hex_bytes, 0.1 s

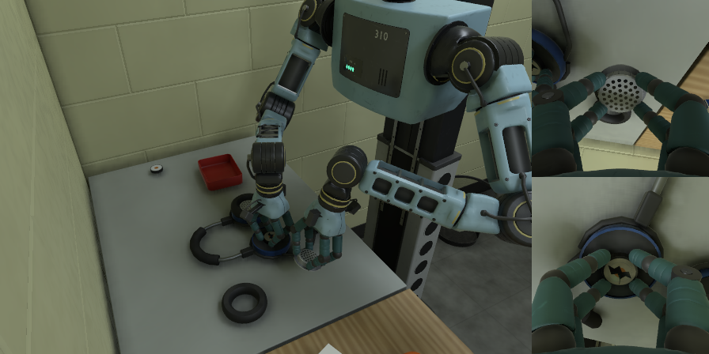R -9 664 729, 0 100 0, -77 0 64, 18, tips 19 -17 130, 19 17 130, -19 18 131, -19 -19 130. L 75 619 613, -29 95 -8, 55 10 -83, 28, tips 19 22 130, 19 -22 131, -19 -22 130, -19 23 131. Base. Camera 705, -2 56 83, 100 3 0

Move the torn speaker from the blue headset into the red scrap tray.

8008027E7800800800F93800800800800800800800800800800800800800800800800800800E0E8008008008008008008007F3800800800800800800800
